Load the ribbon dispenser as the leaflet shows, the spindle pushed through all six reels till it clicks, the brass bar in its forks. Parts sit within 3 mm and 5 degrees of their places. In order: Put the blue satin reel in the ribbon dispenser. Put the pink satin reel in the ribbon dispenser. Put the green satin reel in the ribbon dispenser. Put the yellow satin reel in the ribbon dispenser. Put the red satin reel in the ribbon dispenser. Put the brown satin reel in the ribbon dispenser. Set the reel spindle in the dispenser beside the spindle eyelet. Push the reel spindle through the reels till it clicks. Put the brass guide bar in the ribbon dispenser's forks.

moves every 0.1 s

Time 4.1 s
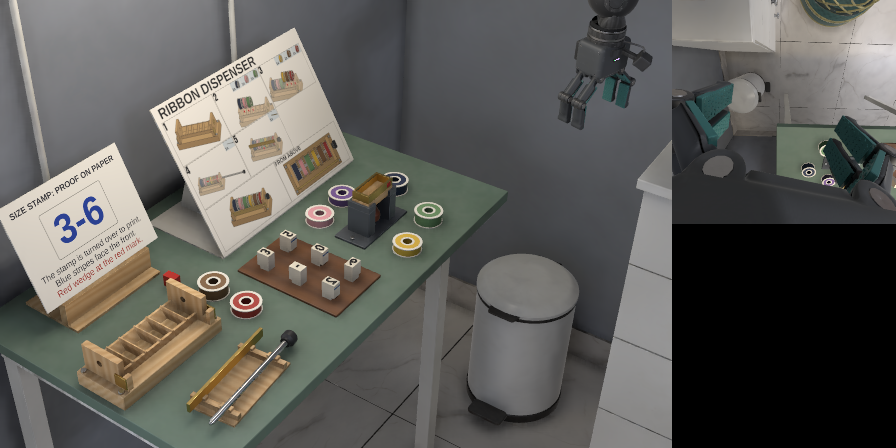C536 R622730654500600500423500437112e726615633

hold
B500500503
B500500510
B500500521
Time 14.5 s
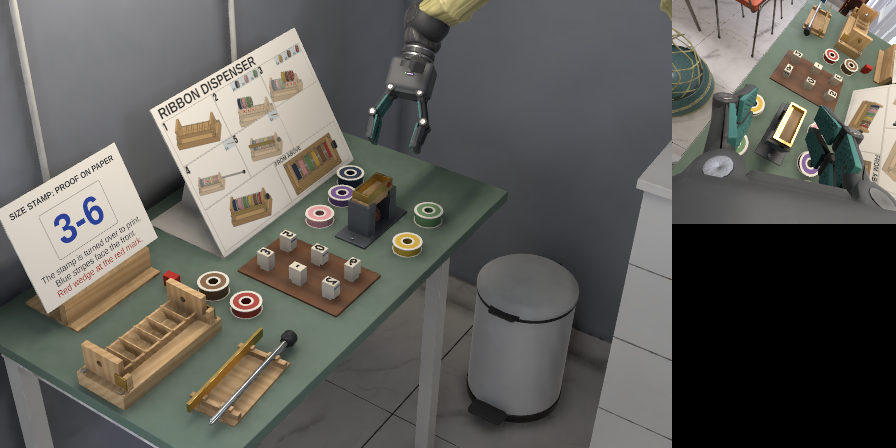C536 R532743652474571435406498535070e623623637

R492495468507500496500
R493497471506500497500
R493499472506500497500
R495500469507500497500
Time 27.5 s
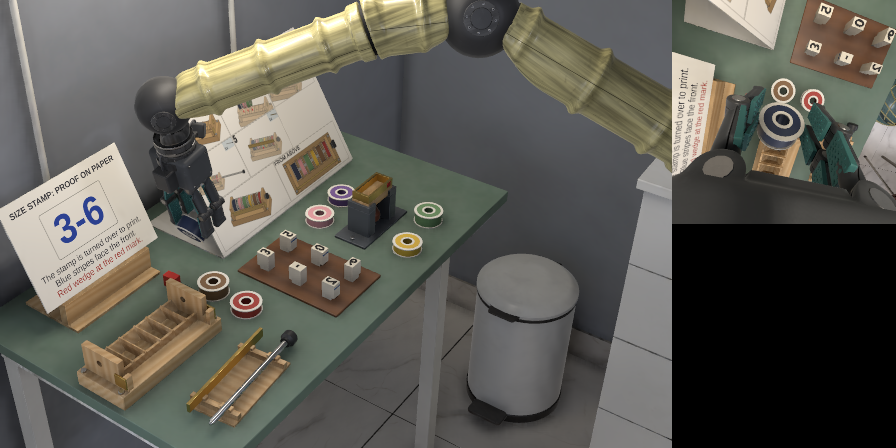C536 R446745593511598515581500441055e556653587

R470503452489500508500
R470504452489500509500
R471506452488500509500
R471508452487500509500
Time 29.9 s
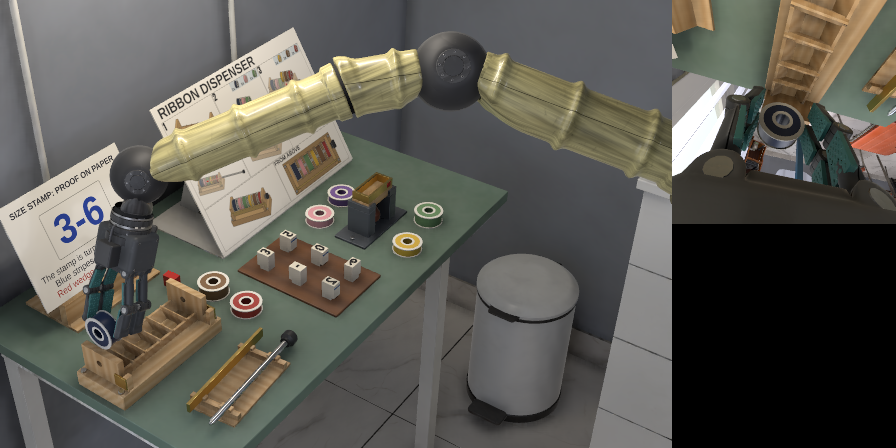C536 R420762549477592469581500442055e547674585

R506518498499498501500
R502518499
R499515499
R500511499
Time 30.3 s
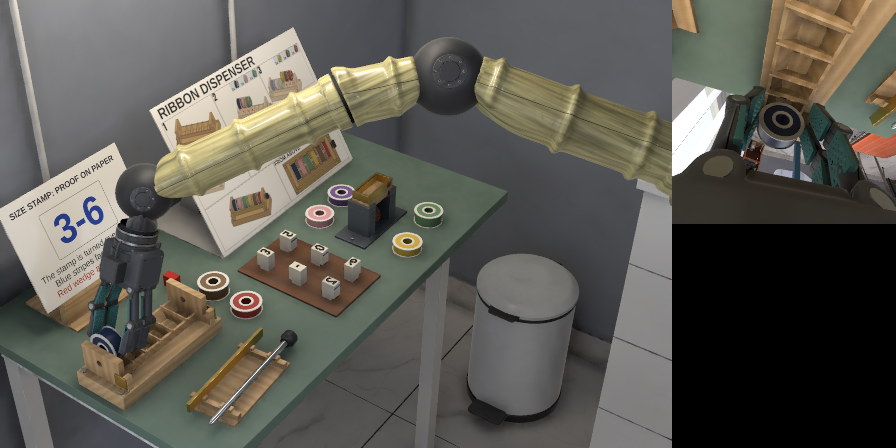C536 R421769549477592468582500443055e546677587

R501509500
R501508501
R500508500
R500506499
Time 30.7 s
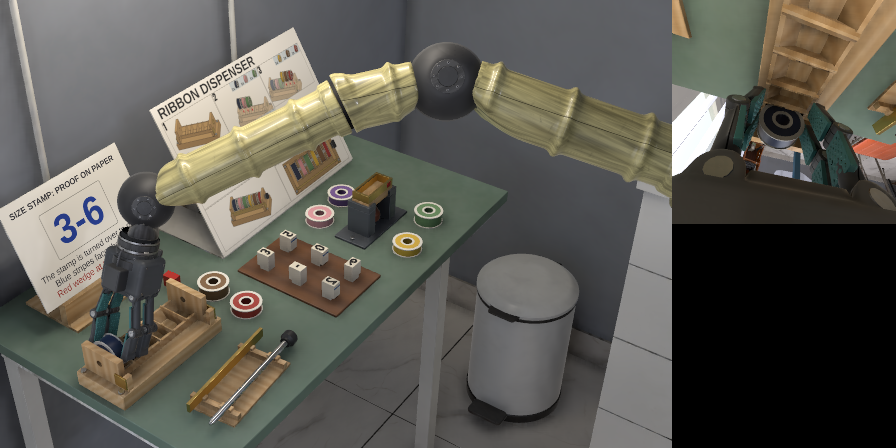C536 R421772549477592468582500443055e546679587

R500503499
hold
hold
R501501499500500500511
hold
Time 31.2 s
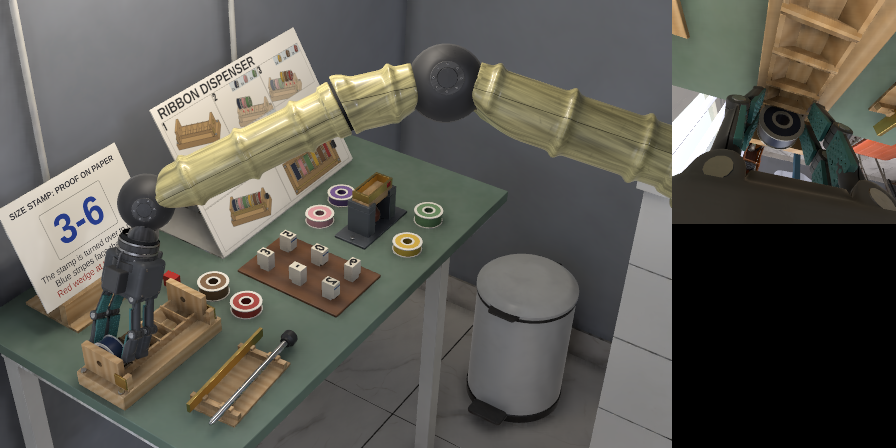C536 R421773549477592468582500443057e546680587

hold
R500499500
R500497500
R500487500
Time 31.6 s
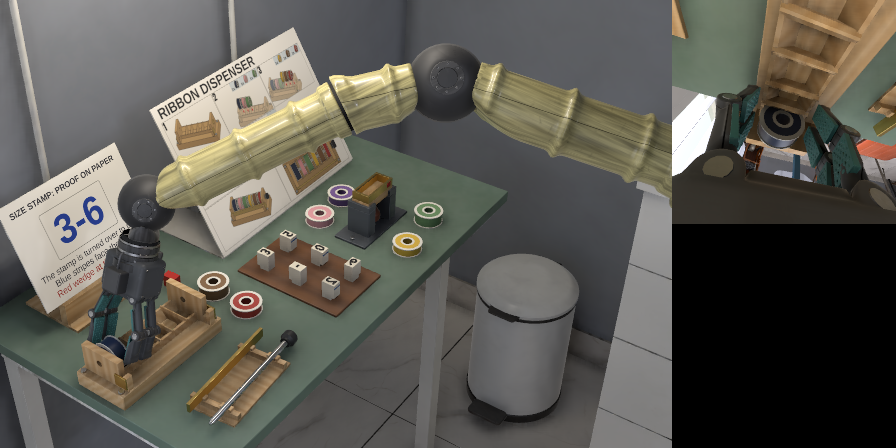C536 R421773549477592468582500443066e546680587

R500475500500500500497
R502466502502501498500
R505465506506502496500
R512473517510504493500
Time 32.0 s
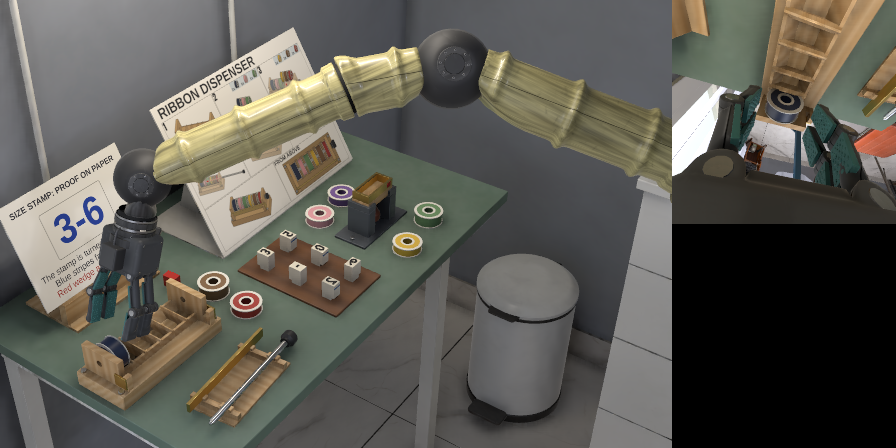C536 R422761550479594472581500441063e548672585

R520484529513505490500
R526491540514505489500
R529494545514505489500
R530496547513506489500
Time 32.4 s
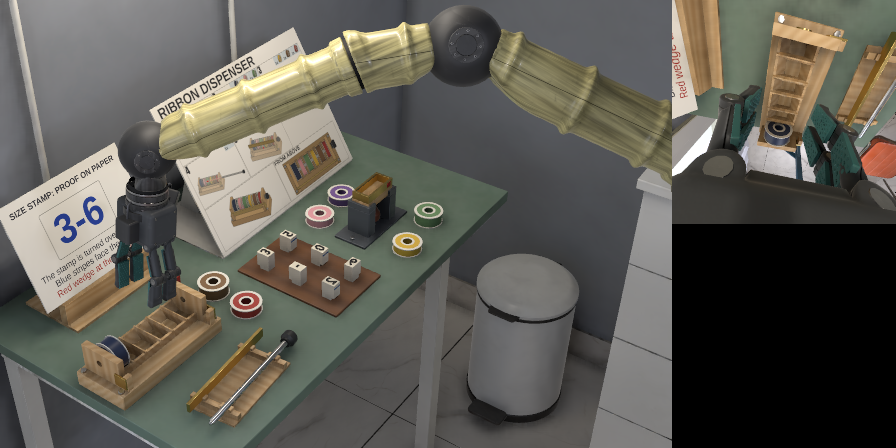C536 R432755566492599491576500435063e551662583

R530497546513505488500e507489504
R530498547513505488500
R530499548512505488500
R531500548511504489500
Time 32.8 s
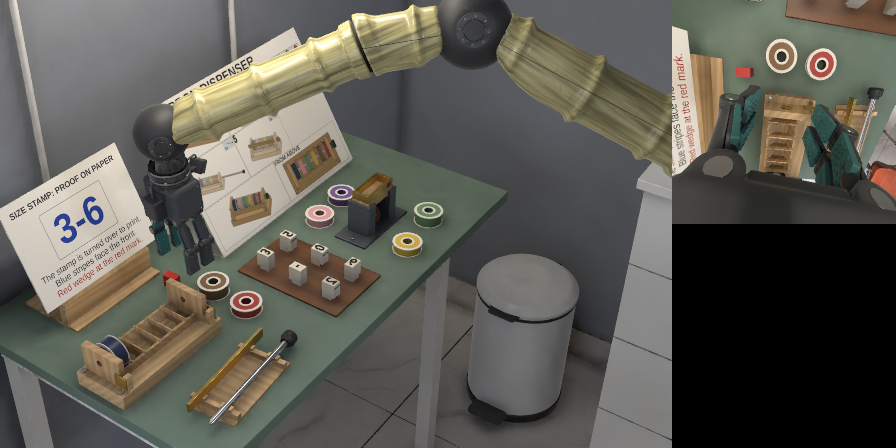C536 R445754586508599508571500429063e554657586

R531500548511504489500
R531501549511505488500
R531502548511504487500
R531503548511504487500
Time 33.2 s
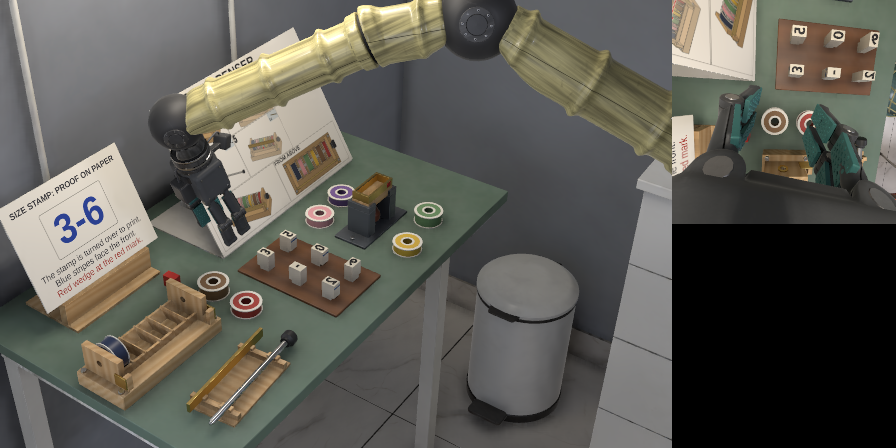C536 R459755607525594522566500425063e556655588

R530502547512504487500
R530503547512504487500e497510506
R529504545511504487500
R528506544511505486500
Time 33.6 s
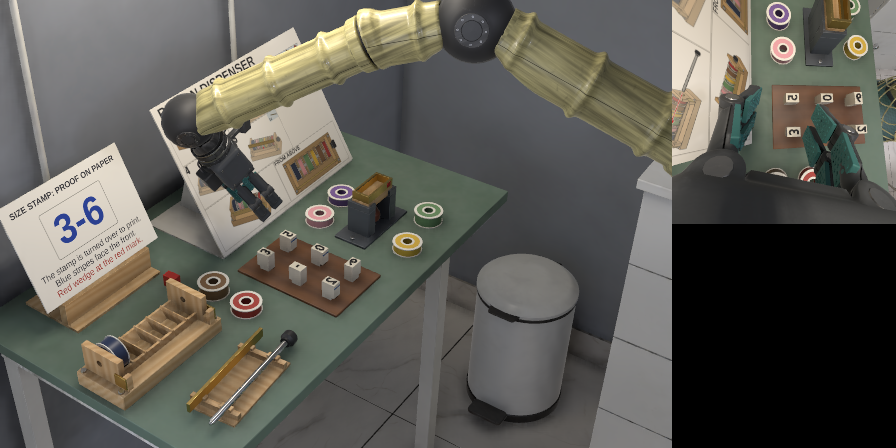C536 R472756627543584534561500421063e555658591

R527506542511505485500
R523507536511504485500
R519508530510503486500
R512508519508503489500
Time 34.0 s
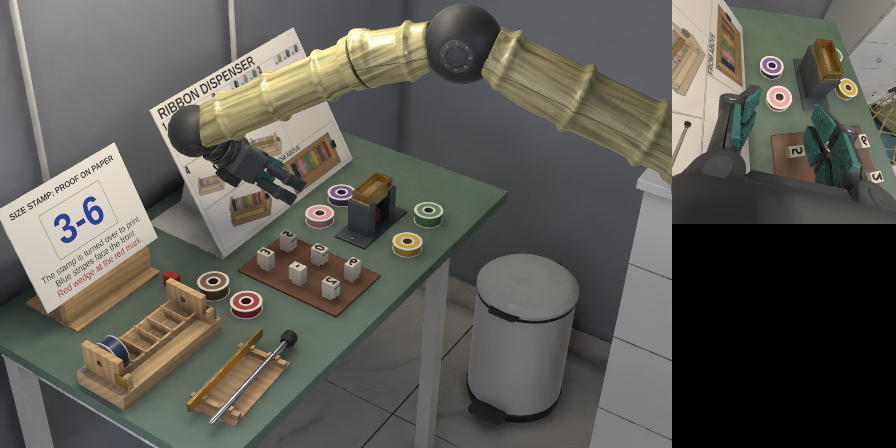C536 R482759643562567541556500417063e551668591

R507506510505502493500
R503502503503501496500
hold
R499499498
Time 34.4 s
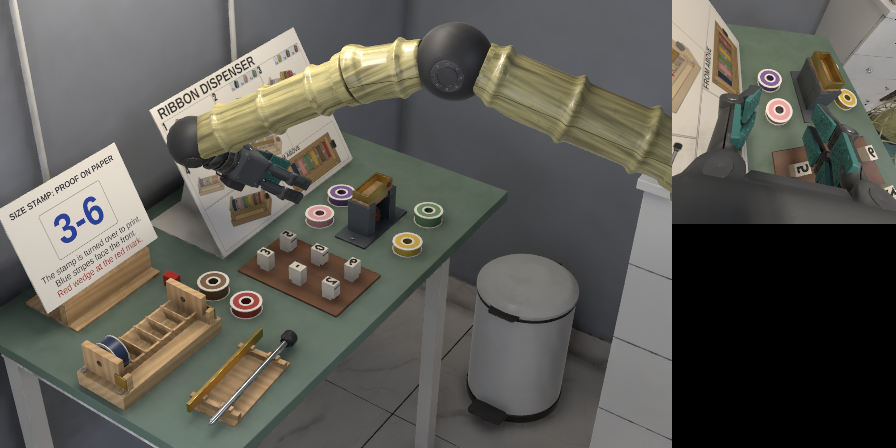C536 R483760646567560543554500416063e549673591

hold
R501501500
R506505503
R511510506
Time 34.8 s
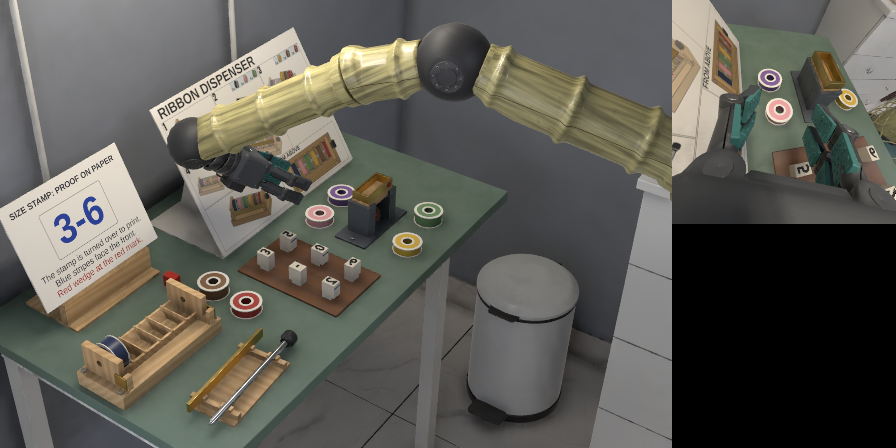C536 R484761646567560543554500416063e549673591

R516516509
R519520511
R520520512
R519519511
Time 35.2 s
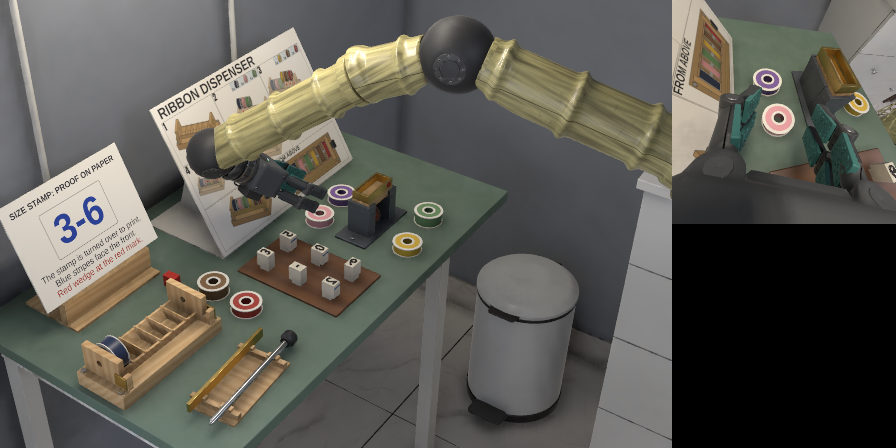C536 R492769651567560543554500416063e551671594

R515515508
R510510505
R504504503
R502501501
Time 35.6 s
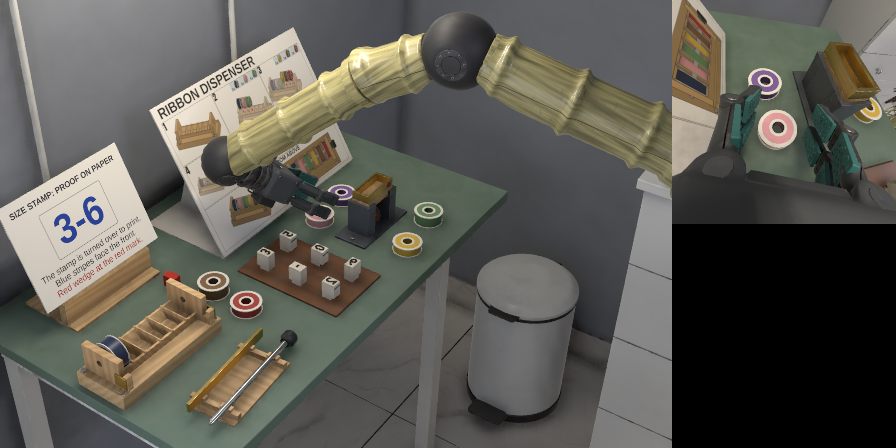C536 R496774654567560543554500416063e551671596

hold
R501499500
Re502499504
hold
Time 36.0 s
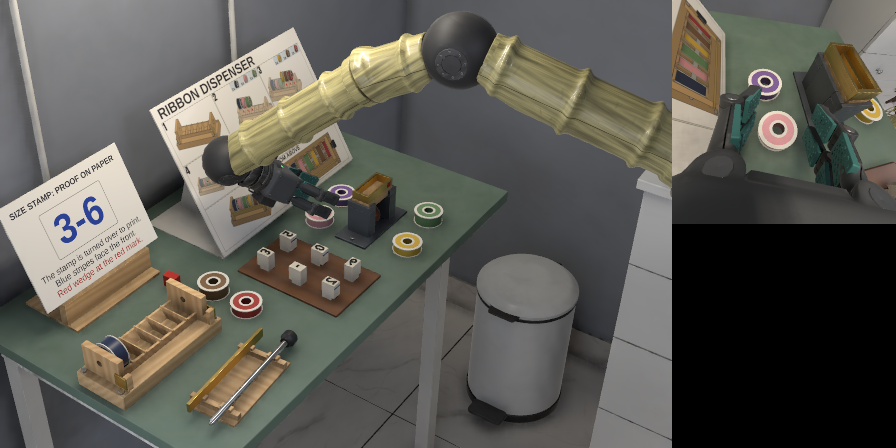C536 R497774654567560543554500416063e552671597

R500504499
R501511500
R503516501
R504517501
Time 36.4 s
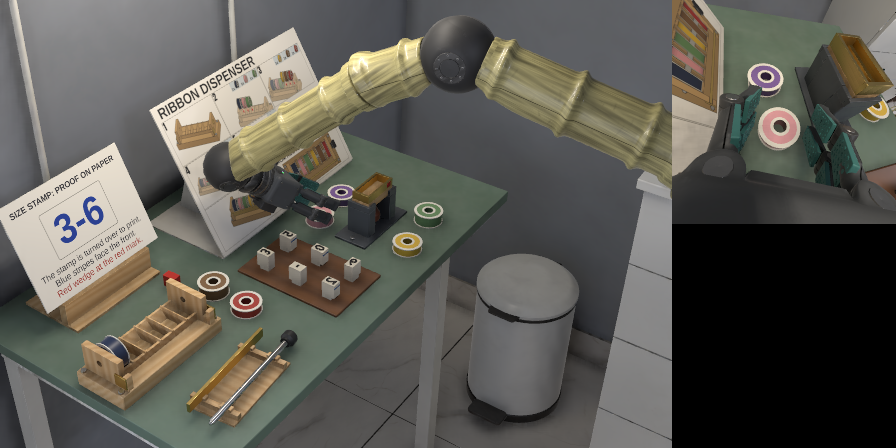C536 R497779654567560543554500416063e551674597

R503512501
hold
hold
R500499499500499500460
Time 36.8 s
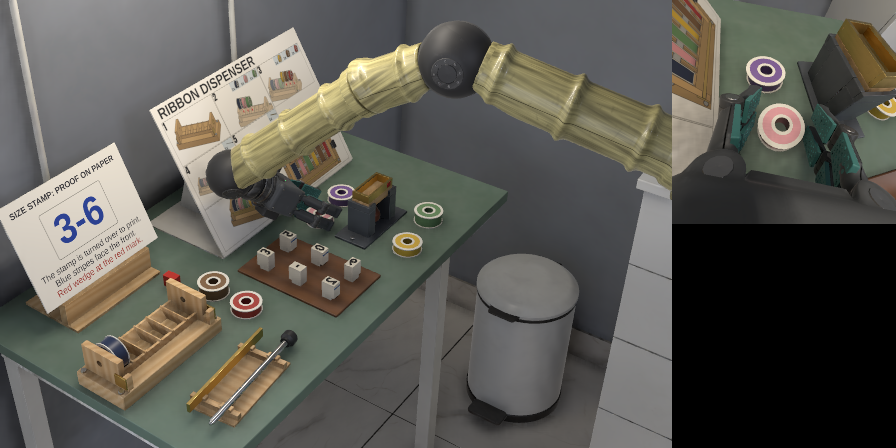C536 R498782654567560543554500416063e551676598

R500500499500499500460
R500500499500500500460
R501500500500500500490
R501500500500500500490
R501500500500500500490
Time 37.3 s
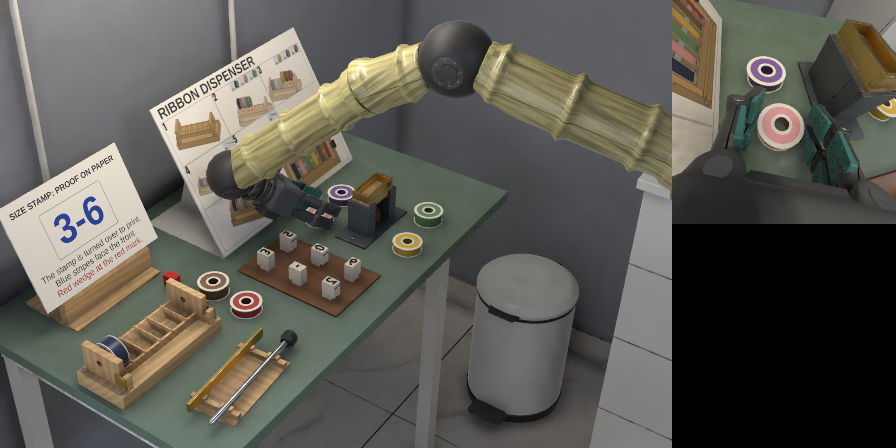C536 R498782654567560544555500416055e551675597

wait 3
R501500500
hold
hold
R497490498
R493481495
R487474490
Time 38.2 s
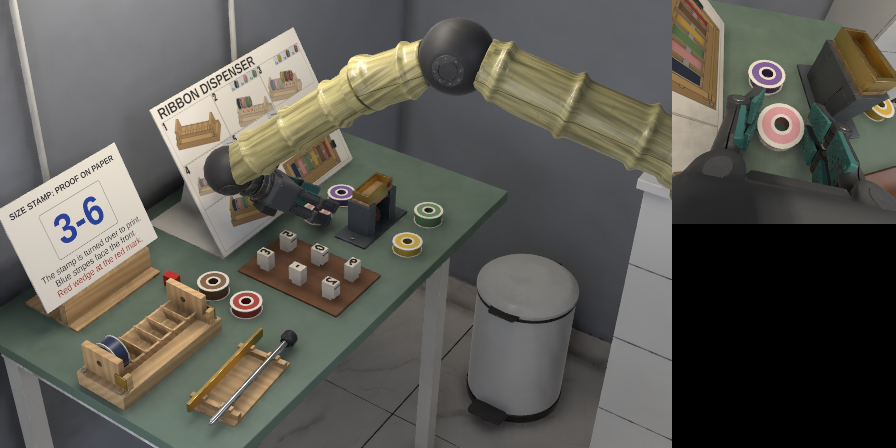C536 R496778654567560544555500416055e551674597

R484474488
R482475488
R482476488
R482475487
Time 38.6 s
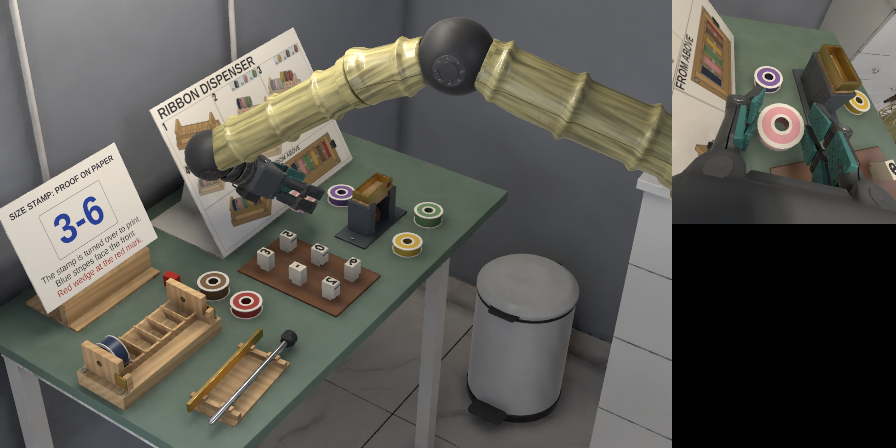C536 R489767649567560544555500416055e550672592

R483475487500500501500
R484475487497499505500
R485476485494498509500e512476506
R482478479491497513500e513473508
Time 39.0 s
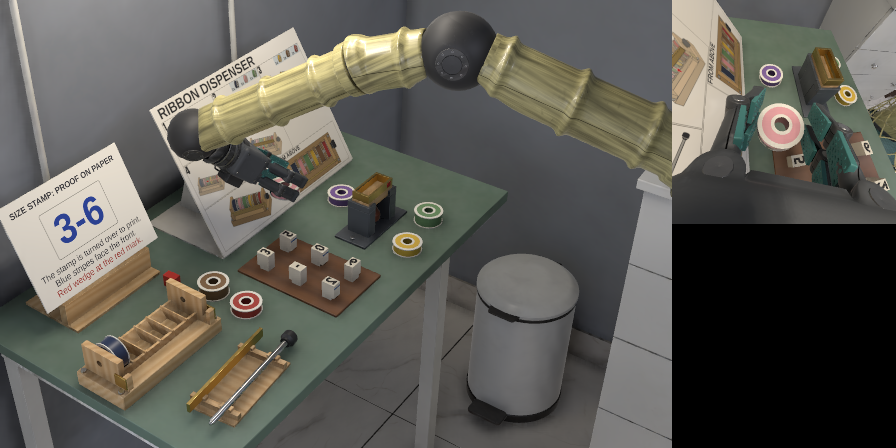C536 R481757643562567542556500417055e551667591

R477482472490497515500
R473485466489497515500
R471488462489497514500
R471491460489496514500
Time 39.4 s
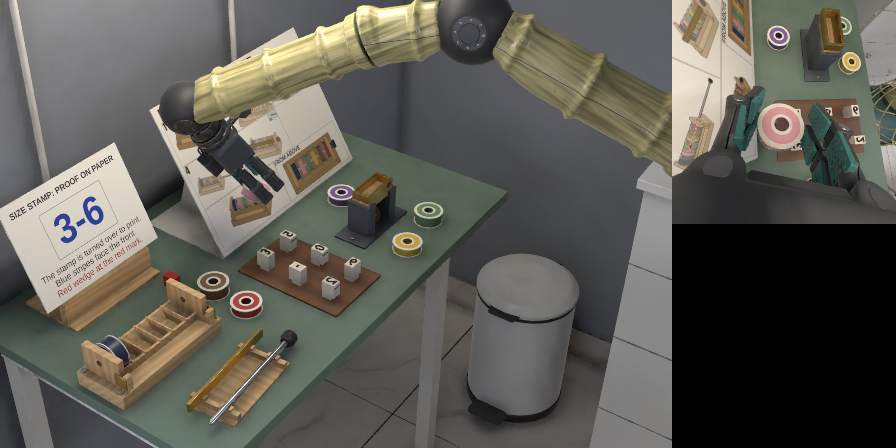C536 R470751629544584533560500420055e555658591

R471492459488496515500
R470493456488496515500
R470495454488496514500
R470497452488496514500
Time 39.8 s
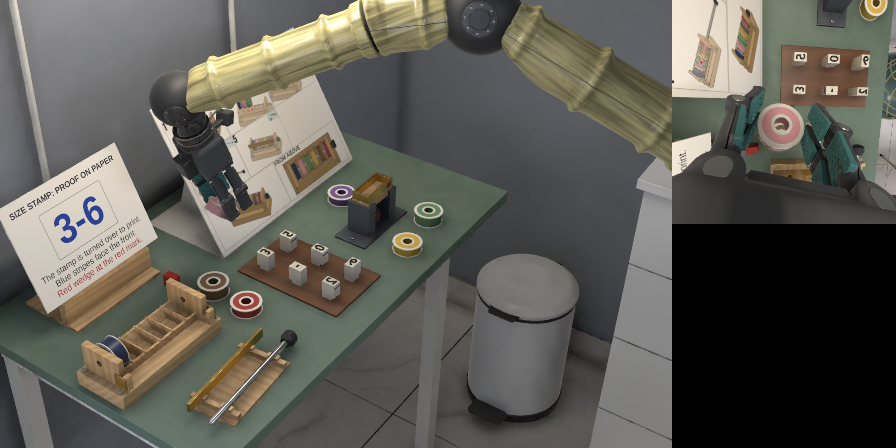C536 R457748611523595520565500424055e557654590

R471499452488496514500
R472500452487495513500
R472501452487495513500e500504506
R473503453487495513500
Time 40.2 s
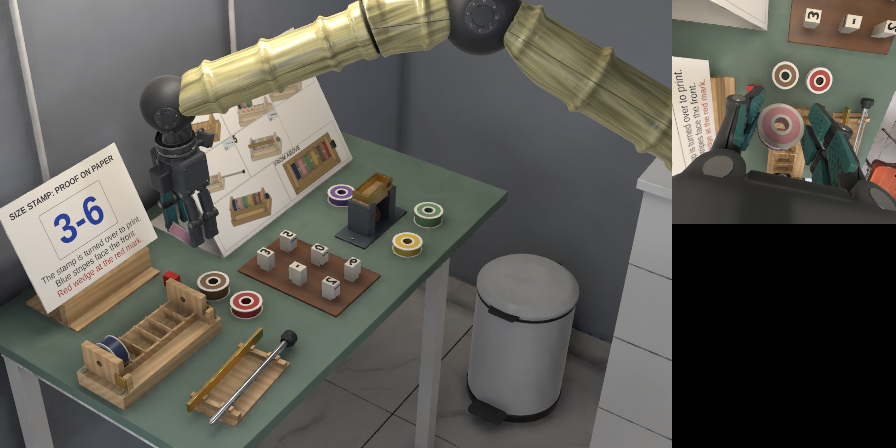C536 R444748590503600504570500429055e557654590

R474504453486495513500
R475505453486495513500
R477507455486495513500
R479511458486495512500
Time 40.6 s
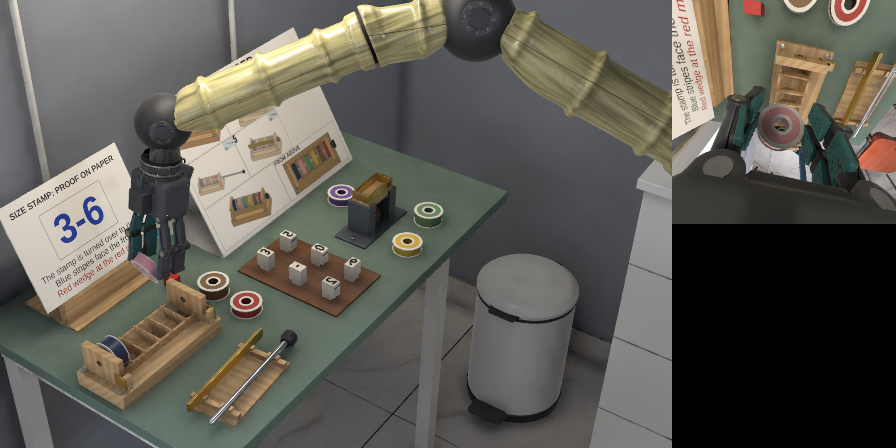C536 R433750570486598484575500434055e555658592

R481513462485495512500
R484515469486495511500
R489517476487495510500
R494516485489497508500
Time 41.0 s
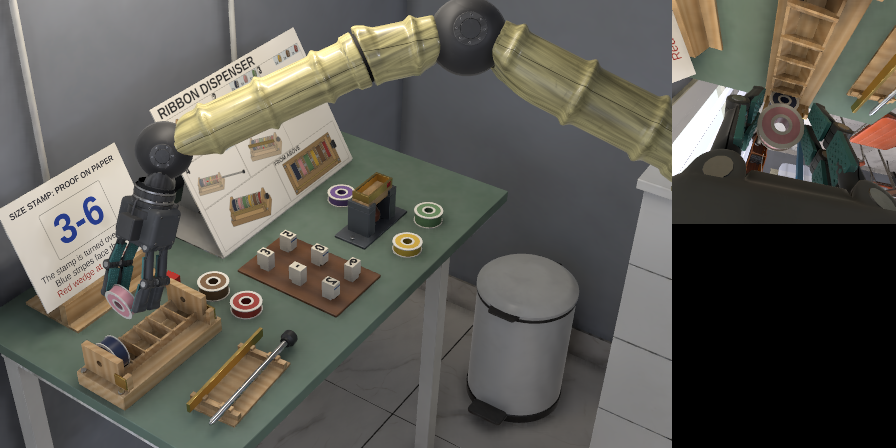C536 R426756556473589464580500440055e554666597

R497513493492498506500
R499507498
hold
R501500499
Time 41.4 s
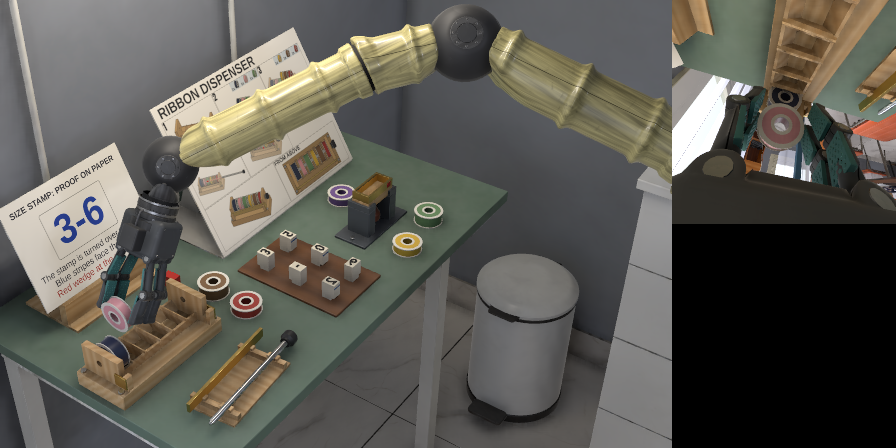C536 R425759554469585458581500442055e554671601

R501500500
R501500501
hold
R500505500
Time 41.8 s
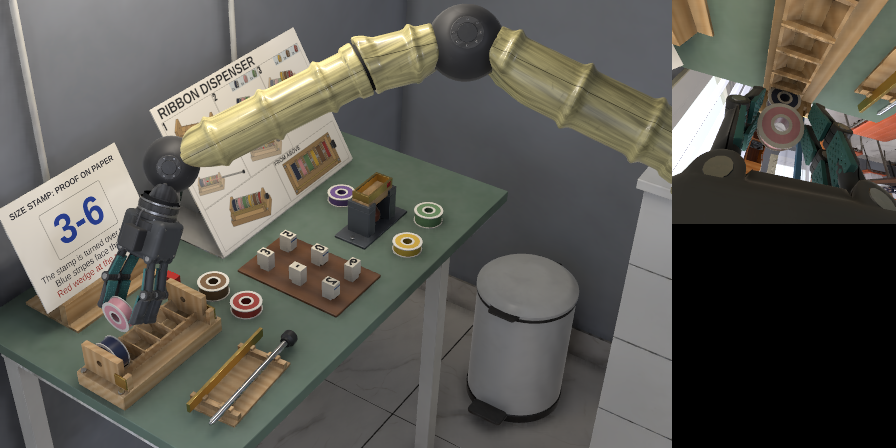C536 R425760555469585458581500442055e554671602

R500515498500499500500
R500522498499499501500
R500523500
R500518501
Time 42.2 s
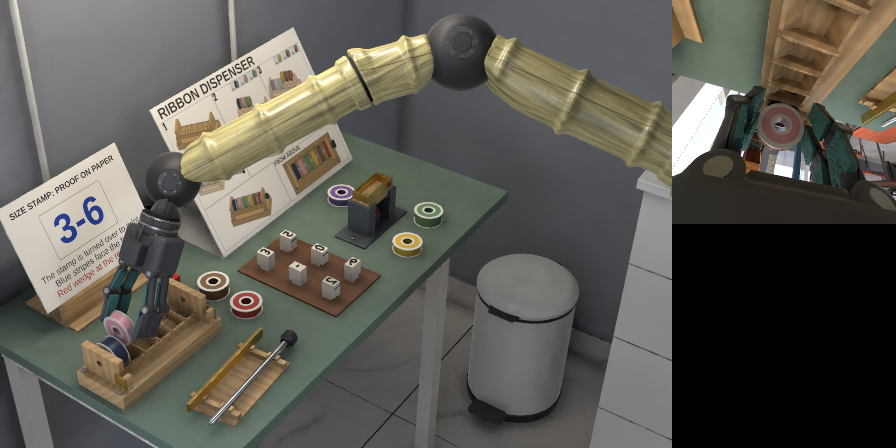C536 R425768554469585457582500442055e553675602

R501514500
R500509499501500499500
R500506499502500498500
R500504499504500497500
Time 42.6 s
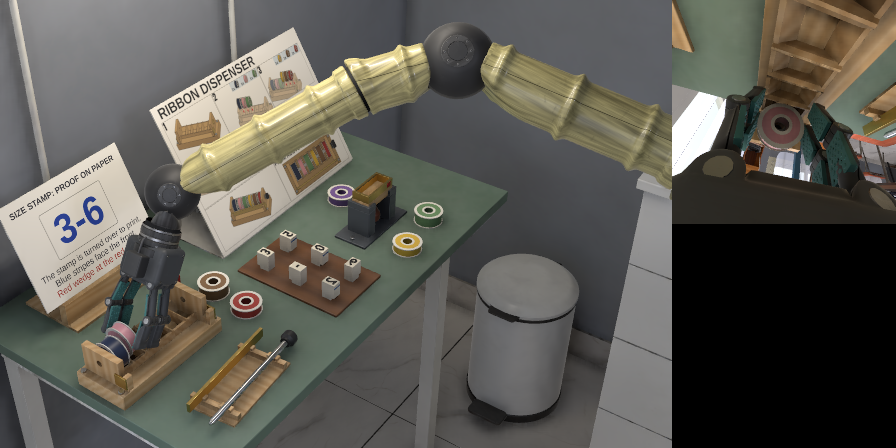C536 R425772554470586458582500442055e551678601

R500502500507500496500
R501502500508500495500
R501502500508500495500
R501503501508500495500
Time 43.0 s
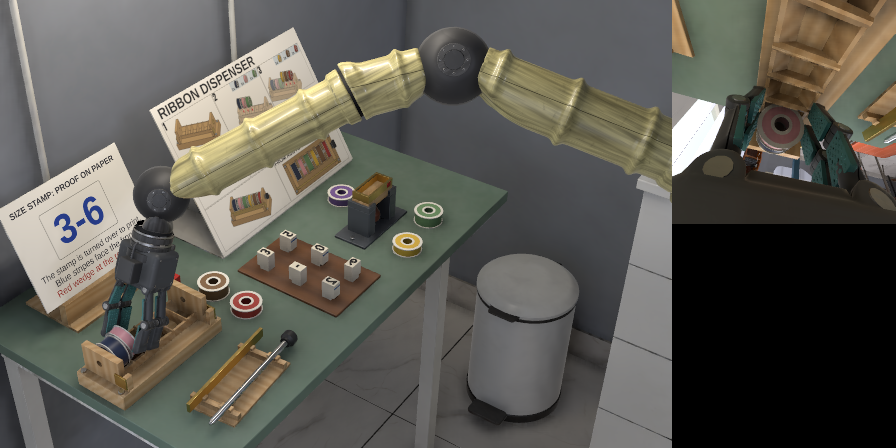C536 R424773554476591467582500443055e549676593

R501503501507500495500
R501503502505501496500
R501503502
hold
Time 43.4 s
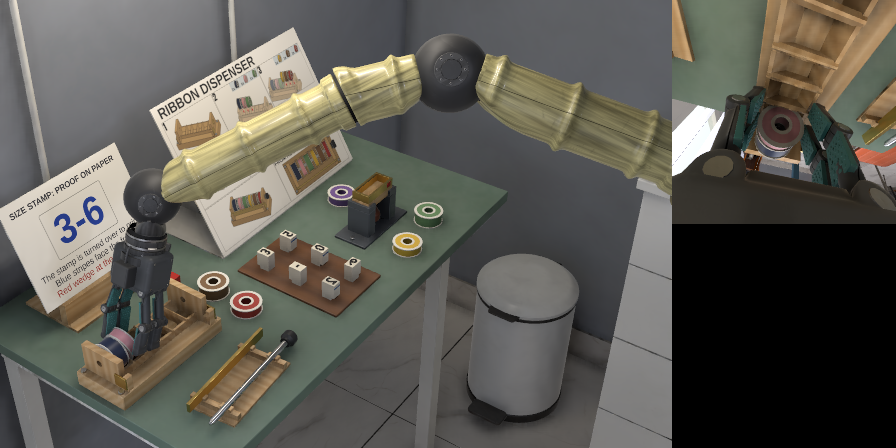C536 R424773554480594472582500442055e547676587

hold
R501503502501500499511
hold
hold
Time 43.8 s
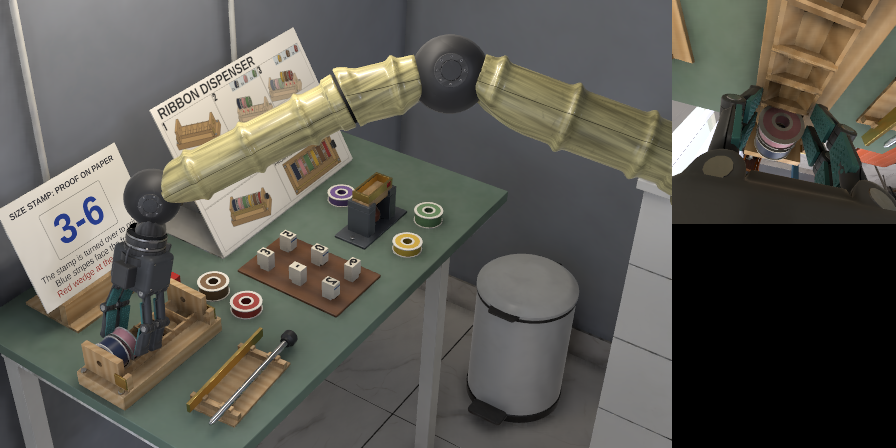C536 R425774554481594473582500442066e547677587

R500500499
R500492498
R500480498
R502470499502499499504
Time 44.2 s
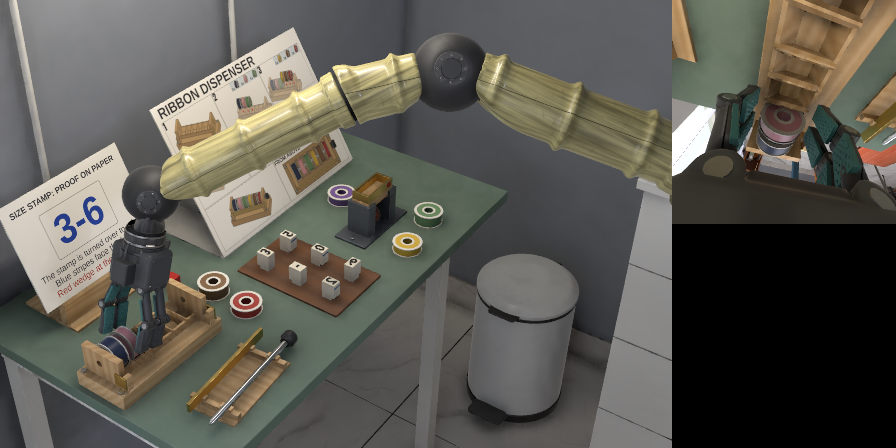C536 R424771554481594473582500442066e547675587

R505466500504498497500
R513471502508497495500
R525480506512495492500e507475491
R538487510515494491500
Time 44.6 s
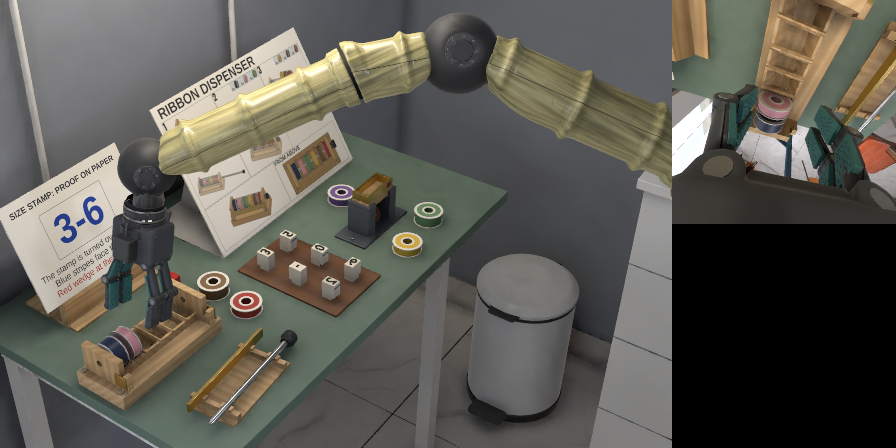C536 R430759555489598483584500446070e550665584

R547490515516493491500
R552491517516493491500
R553492519515494491500
R553493522514494492500
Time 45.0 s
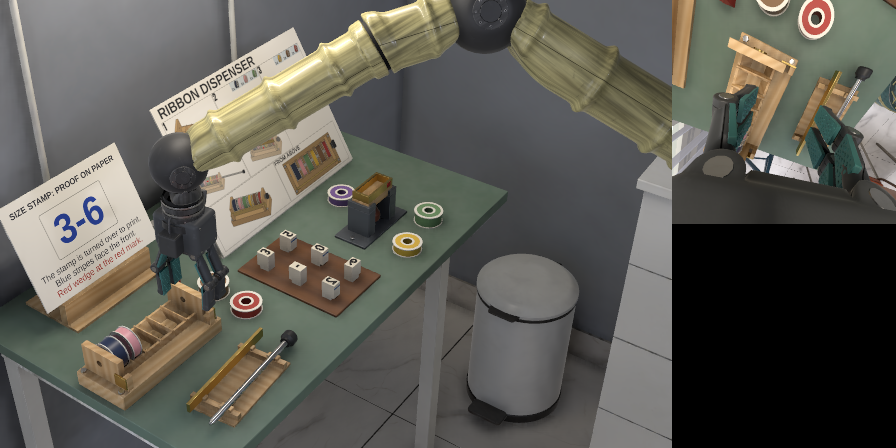C536 R451755562501600504589501454070e558647582

R552494525514494492500
R551494526514495493500e521469496
R550495527514495494500
R550496528513494494500
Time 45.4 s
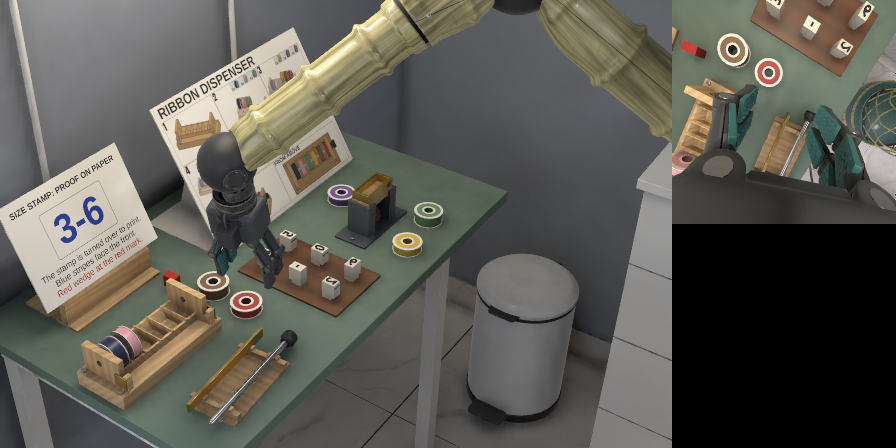C536 R473753573509597524592501462070e568632580

R548496529513494494500
R547497530513495494500
R546498531513495495500
R545499533513495495500e517480489
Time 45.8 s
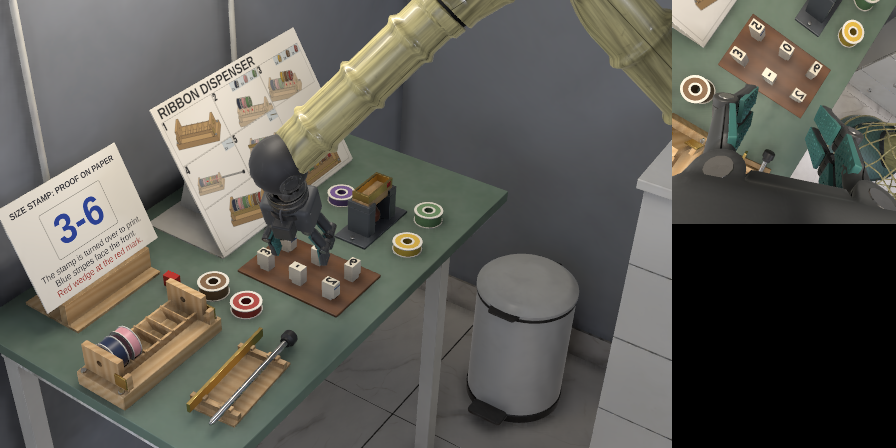C536 R494751586512590543595501470070e577621576

R545499535513495495500e516482489
R543501536513494496500e514484486
R543501537513494497500
R542502538513495497500
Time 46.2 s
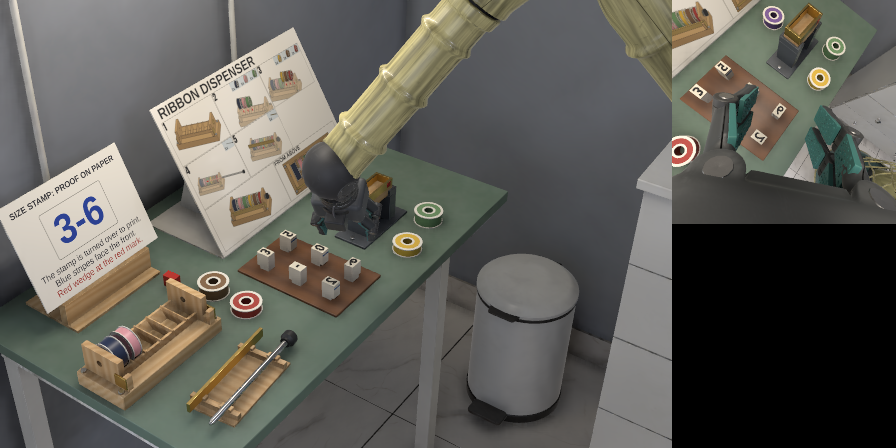C536 R513751602512579560598501479070e584614570

R540503539513495497500
R539505541513494497500e500497477
R537506542514494497500e496501476
R536507542514494498500e490507473
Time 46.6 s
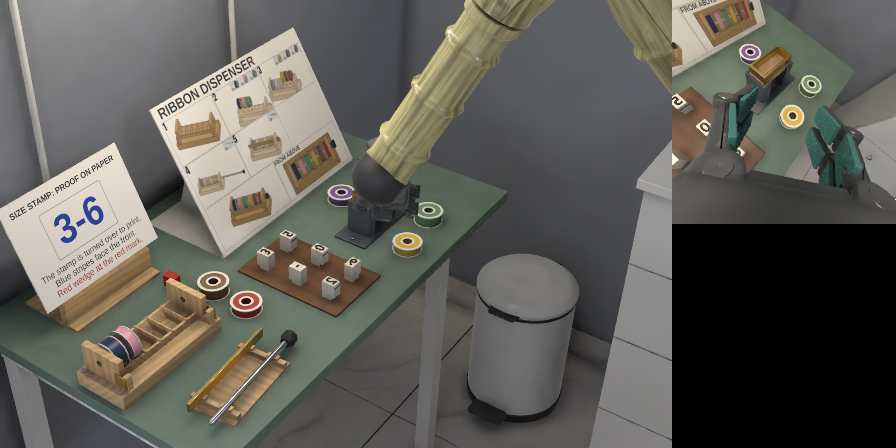C536 R530753620510566575599500487070e584612561

R534510542514494498500e483513470
R533513542514493499500e475522470
R530517542514493499500e468531474
R527522540515493499500e461542482
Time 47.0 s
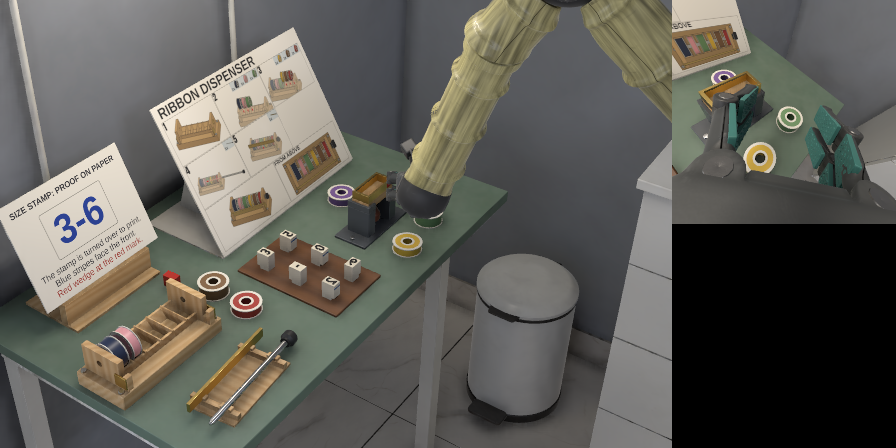C536 R544758638503549587600500497070e575620550

R522528536516493500500e456552491
R515529526514493500500e460552498
R508525515510495500500
R504517506506497500500
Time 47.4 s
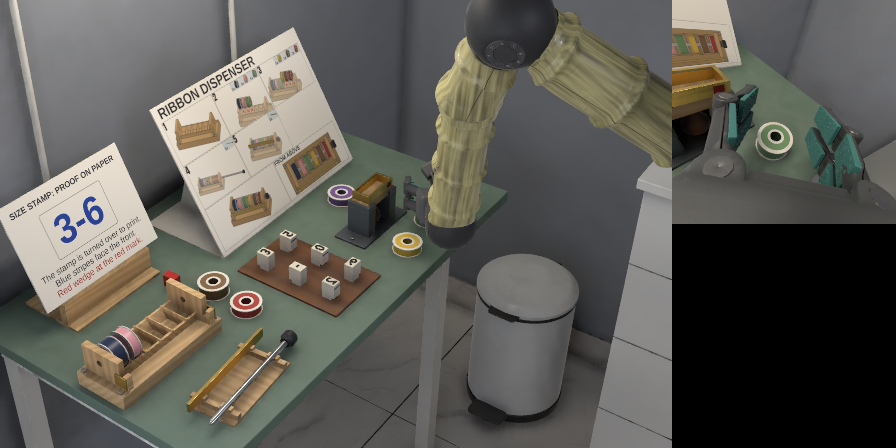C536 R550769650494532595600500506070e559640548

R502508501
R501502499501500500500
hold
hold
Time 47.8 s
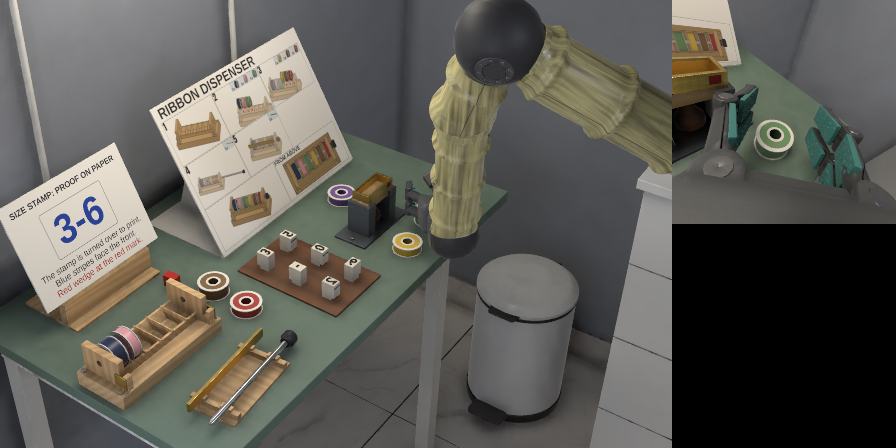C536 R551771650494529595600500507070e557644548

R500507503
R500515506
R499519506
R499518504
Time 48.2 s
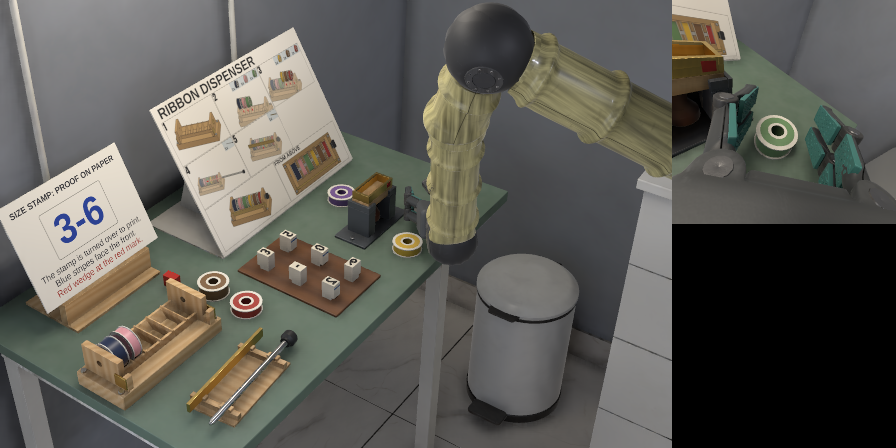C536 R550777652494529595600500507070e554649550

R500515502
R500512502
R500507501
hold
